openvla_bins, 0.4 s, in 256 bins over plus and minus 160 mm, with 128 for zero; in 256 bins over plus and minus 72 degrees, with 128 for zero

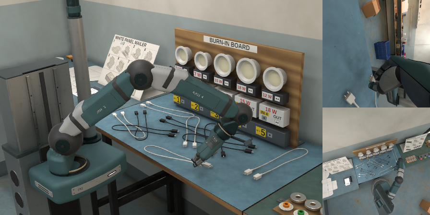R 130 194 1513, -32 55 77, -70 42 -58, 4, tips 15 33 124, 16 60 126, 6 44 65. Base. Camera 802, -5 -92 -38

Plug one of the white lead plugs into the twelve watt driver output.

138 129 125 158 96 78 0 129 134 126 129 123 126 128 128 128 128 128 128
